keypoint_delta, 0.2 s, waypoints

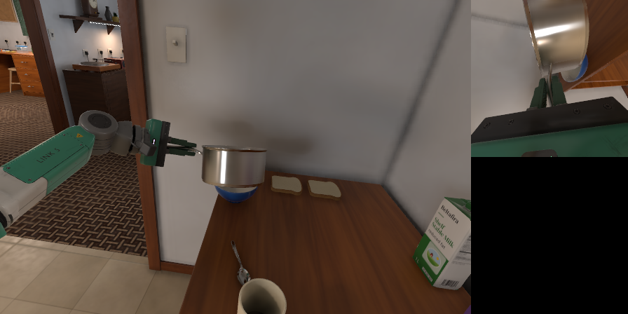R -102 271 591, 83 32 46, -8 88 -47, 12. Base. Camera 477, 3 43 90, 100 -7 0

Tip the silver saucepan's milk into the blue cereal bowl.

R497529493503475501507457520 B500500500
